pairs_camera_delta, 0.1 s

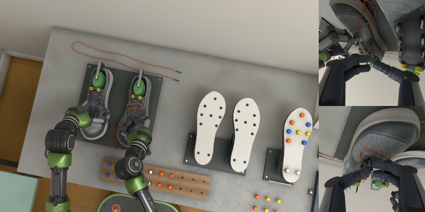R -101 62 1369, -26 -46 85, -84 54 3, 3, tips 0 -10 129, 12 10 131, -12 10 131. L -197 15 1322, 72 -21 66, -58 -71 41, 4, tips 0 11 129, 12 -10 131, -12 -9 131. Base. Camera 1452, -1 -13 -99

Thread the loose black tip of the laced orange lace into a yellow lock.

R: position x=-2 y=-4 z=+9 rotation rx=+0.9 ry=-0.9 rz=-2.8 grip=+1 thumb thumb_x=+0 thumb_y=+0 thumb_z=+1 index index_x=+0 index_y=-1 index_z=+0 middle middle_x=+0 middle_y=+0 middle_z=+0 | L: position x=+0 y=+0 z=+0 grip=-1 thumb thumb_x=+0 thumb_y=+1 thumb_z=+0 index index_x=+0 index_y=+0 index_z=+0 middle middle_x=+0 middle_y=+0 middle_z=+0 | base forward=+0 left=+0 turn_left=+0.0
